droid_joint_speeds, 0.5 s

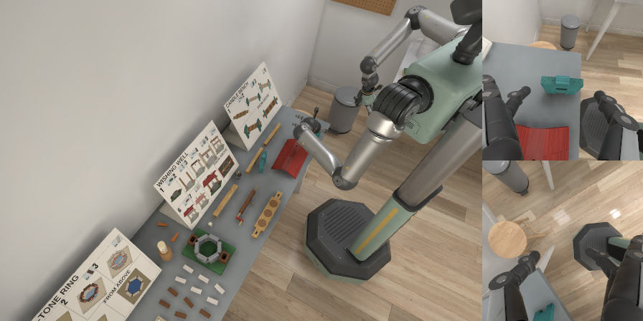R joints 86 23 -125 114 -74 -16 3, 371 -194 150, -2 -27 -96, -100 2 2, 72, tips 0 -46 145, 23 102 130, 0 44 146, -23 102 130. L joints -6 16 -3 101 -66 -34 105, 449 89 110, 32 -62 -71, -89 -46 1, 104, tips 0 62 145, 23 -102 130, 0 -60 147, -23 -102 130. Torso joints 905. Base. Camera -217 1043 1295, 48 -35 -81, -57 -82 1

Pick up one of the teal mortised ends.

[0.00, 0.00, 0.00, 0.00, 0.00, 0.00, 0.00, 0.43, 0.000, 0.000, 0.000, 0.000, 0.000, 0.000, 0.000, 0.000, 0.000, 0.000, 0.000, 0.000, 0.06, -0.08, -0.10, -0.25, 0.22, 0.01, -0.25, 0.17, 0.000, 0.000, 0.000, 0.000, 0.000, 0.000, 0.000, 0.000, 0.000, 0.000, 0.000, 0.000, 0.000, 0.000, 0.000, 0.000]
